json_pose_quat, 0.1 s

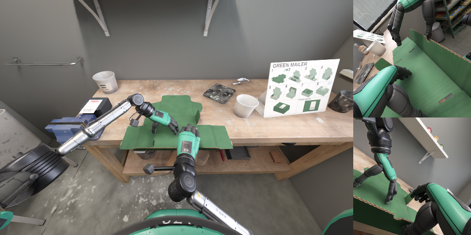R 386 -37 79, 61 -13 -78, 77 -13 63, 70, tips 12 1 124, 21 86 126, 4 86 125, -12 87 122, -28 89 109. L 472 60 15, 1 -3 -100, 5 100 -3, 96, tips 15 10 123, 21 -106 124, 3 -106 125, -13 -107 122, -28 -104 102. Base. Head 0 43. Camera 100 1 504, 70 0 -71, 0 -100 0
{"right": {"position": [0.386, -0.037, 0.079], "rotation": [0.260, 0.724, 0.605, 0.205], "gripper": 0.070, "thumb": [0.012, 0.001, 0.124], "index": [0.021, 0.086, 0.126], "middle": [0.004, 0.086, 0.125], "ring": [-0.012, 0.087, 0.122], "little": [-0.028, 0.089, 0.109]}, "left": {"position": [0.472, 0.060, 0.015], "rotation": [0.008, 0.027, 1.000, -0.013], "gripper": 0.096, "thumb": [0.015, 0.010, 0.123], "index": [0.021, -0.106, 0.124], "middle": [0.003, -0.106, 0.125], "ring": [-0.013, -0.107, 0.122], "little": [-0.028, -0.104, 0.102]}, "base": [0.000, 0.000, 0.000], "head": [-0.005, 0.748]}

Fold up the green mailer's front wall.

{"right": {"position": [0.427, -0.040, 0.077], "rotation": [0.246, 0.736, 0.600, 0.191], "gripper": 0.052, "thumb": [0.017, 0.013, 0.125]}, "left": {"position": [0.472, 0.061, 0.001], "rotation": [0.000, 0.024, 1.000, 0.008], "thumb": [0.016, 0.008, 0.123], "index": [0.021, -0.105, 0.124], "middle": [0.001, -0.110, 0.126]}}
